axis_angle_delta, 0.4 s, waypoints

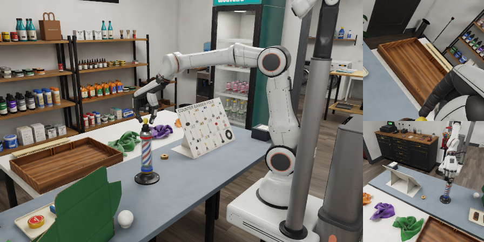R 647 167 306, -2 0 -100, 94 34 -2, 16, tips 21 40 176, 22 93 178, 9 62 105, -14 58 94, -30 55 84. Base. Camera -293 992 714, 63 -71 -32, -75 -66 1

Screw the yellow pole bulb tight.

position: 0.2 0.0 0.2; rotation: 0.04 -0.02 1.00 26.9; gripper: 1.6; thumb: 0.0 0.0 0.0; index: 0.0 -0.1 0.0; middle: 0.0 0.0 0.0; ring: 0.0 0.0 0.0; little: 0.0 0.0 0.0
base: 0.0 0.0 0.0
